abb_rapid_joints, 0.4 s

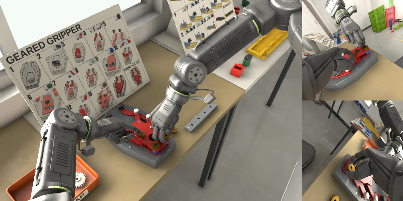R joints 113 43 -129 115 118 -30 -34, 435 -88 75, 0 -2 -100, 12 99 -2, 16, tips 12 25 104, 20 54 105, 5 54 105, -8 34 51, -17 34 46. L joints 80 22 -92 63 137 -71 -65, 514 2 66, -32 -17 -93, 14 97 -22, 0, tips 27 -65 79, 24 -92 102, 4 -33 54, -8 -31 50, -19 -31 46. Torso joints 605. Base. Camera 200 316 701, 40 -56 -72, -80 -59 1
T_ROB_R: MoveAbsJ [113.4,43.4,-129.0,115.5,117.7,-30.3,-33.9], vmax, fine, tool0;
T_ROB_R: g_MoveTo 16.1;
T_ROB_R: Set_thumb [12.1,25.3,104.3];
T_ROB_R: Set_index [20.0,53.9,104.5];
T_ROB_R: Set_middle [5.2,54.1,104.6];
T_ROB_R: Set_ring [-7.9,33.8,51.0];
T_ROB_R: Set_little [-17.3,33.9,46.1];
T_ROB_L: MoveAbsJ [80.1,21.5,-91.6,63.5,137.0,-70.8,-65.4], vmax, fine, tool0;
T_ROB_L: g_MoveTo 0.0;
T_ROB_L: Set_thumb [27.1,-65.3,79.5];
T_ROB_L: Set_index [23.9,-92.3,102.1];
T_ROB_L: Set_middle [4.3,-33.5,53.8];
T_ROB_L: Set_ring [-8.3,-31.1,49.6];
T_ROB_L: Set_little [-18.6,-31.3,45.8];
Set_torso [605.4];
Set_base [0.0,0.0,0.0];

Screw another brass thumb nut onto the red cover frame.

T_ROB_R: MoveAbsJ [122.1,40.6,-138.9,126.2,66.0,-22.8,42.8], vmax, fine, tool0;
T_ROB_R: g_MoveTo 1.6;
T_ROB_R: Set_thumb [13.6,35.9,101.1];
T_ROB_R: Set_index [19.2,50.1,103.6];
T_ROB_R: Set_middle [5.0,49.0,103.2];
T_ROB_R: Set_ring [-8.0,33.8,49.4];
T_ROB_R: Set_little [-17.3,33.6,44.4];
T_ROB_L: MoveAbsJ [80.3,21.3,-92.2,63.5,136.3,-70.6,-65.0], vmax, fine, tool0;
T_ROB_L: Set_thumb [27.0,-65.2,79.4];
T_ROB_L: Set_index [21.5,-83.0,104.9];
T_ROB_L: Set_middle [4.2,-33.5,53.7];
T_ROB_L: Set_ring [-8.4,-31.6,48.8];
T_ROB_L: Set_little [-18.0,-31.1,46.1];
Set_torso [604.5];
Set_base [0.1,-0.1,0.0];
